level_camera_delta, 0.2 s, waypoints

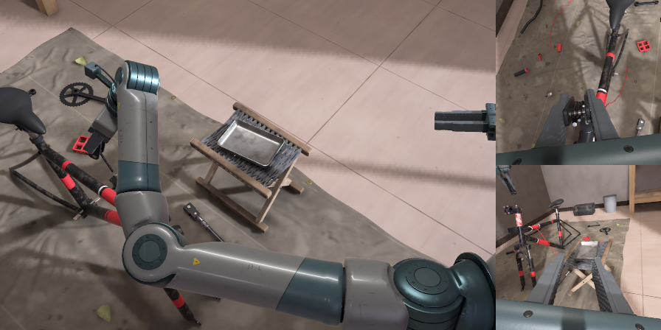R 534 1010 878, -94 26 23, 31 33 89, 45. L -349 881 695, -55 83 8, 29 10 95, 28. Camera 1596, 1 81 58, 100 -1 0

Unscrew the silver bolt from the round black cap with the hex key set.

R500500501500500500500 L496498498519562489472
